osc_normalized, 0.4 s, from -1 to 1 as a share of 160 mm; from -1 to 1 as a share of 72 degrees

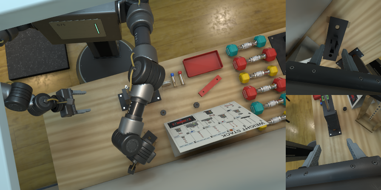R 449 1 286, -13 63 -76, 98 21 0, 72. L 669 238 269, 0 0 -100, -70 -71 0, 48. Base. Camera 628 241 1311, -18 2 -98, 7 100 0

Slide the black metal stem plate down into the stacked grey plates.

[0.000, 0.000, 0.000, 0.000, 0.000, 0.000, -0.31, 0.001, 0.001, -0.071, 0.000, 0.000, 0.000, 0.13, 0.000, 0.000, 0.000]
